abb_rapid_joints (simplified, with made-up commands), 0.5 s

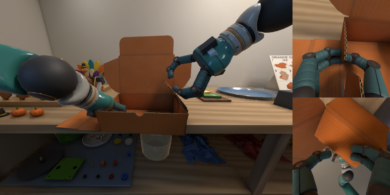R joints 122 69 -123 115 -27 10 -13, 488 -76 1030, 32 70 -64, -78 -19 -60, 42, tips 0 -31 129, 12 28 130, -12 28 130. L joints 76 58 -82 118 -159 63 4, 546 119 915, 76 -17 -62, -15 -99 8, 0, tips 0 9 129, 12 -6 128, -12 -6 129. Torso joints 479. Base. Head 0 17. Camera 200 -1 1079, 96 0 -29, 0 -100 0
T_ROB_R: MoveAbsJ [121.8,69.3,-123.1,114.9,-27.1,9.9,-12.9], v10, fine, tool0;
T_ROB_R: g_MoveTo 41.7;
T_ROB_R: Set_thumb [0.0,-30.6,128.9];
T_ROB_R: Set_index [11.5,28.4,130.1];
T_ROB_R: Set_middle [-11.5,27.9,130.3];
T_ROB_L: MoveAbsJ [76.5,57.5,-82.4,118.4,-158.7,62.6,3.8], v10, fine, tool0;
T_ROB_L: g_MoveTo 0.0;
T_ROB_L: Set_thumb [0.0,9.1,128.8];
T_ROB_L: Set_index [11.5,-6.1,128.4];
T_ROB_L: Set_middle [-11.5,-6.4,129.4];
Set_torso [478.9];
Set_base [0.0,0.0,0.0];
Set_head [-0.1,17.2];

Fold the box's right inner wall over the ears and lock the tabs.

T_ROB_R: MoveAbsJ [136.5,52.2,-139.4,106.5,-13.0,20.2,11.5], v150, fine, tool0;
T_ROB_R: g_MoveTo 42.9;
T_ROB_R: Set_thumb [0.0,-30.7,128.9];
T_ROB_R: Set_index [11.5,28.6,130.1];
T_ROB_R: Set_middle [-11.5,29.4,131.3];
T_ROB_L: MoveAbsJ [75.1,56.8,-82.8,117.7,-161.8,62.5,5.0], v30, fine, tool0;
T_ROB_L: Set_thumb [0.0,-4.6,119.2];
T_ROB_L: Set_index [11.5,4.3,123.2];
T_ROB_L: Set_middle [-11.5,5.4,122.6];
Set_torso [477.8];
Set_base [0.0,-0.1,0.0];
Set_head [0.1,17.3];
